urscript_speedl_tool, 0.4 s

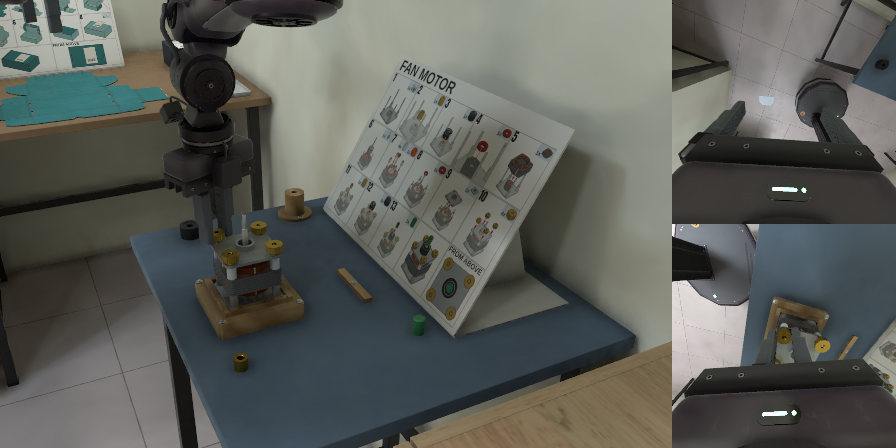R -161 432 825, 0 100 0, 68 0 73, 21. L -515 236 1243, 0 100 0, 66 0 -76, 110. Base. Camera 546, 0 46 89, 100 0 0

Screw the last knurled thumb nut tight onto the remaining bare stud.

speedl(in_tool([0.000, 0.000, 0.001, 0.00, 0.00, 1.96]), a=5) # right
rq_move(255) # right
speedl(in_tool([0.000, 0.000, 0.000, 0.00, 0.00, 0.00]), a=5) # left
rq_move(0) # left
set_base([0.000, 0.000, 0.000])
